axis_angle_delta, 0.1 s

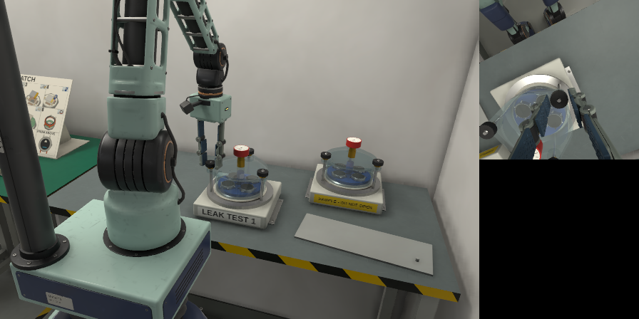R 407 12 1007, 0 0 -100, 18 98 0, 36. Base. Camera -475 -323 1437, 87 25 -41, 29 -96 3

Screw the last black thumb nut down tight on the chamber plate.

rotation: -0.01 0.01 -1.00 0.5; gripper: 1.8
base: 0.0 0.0 0.0
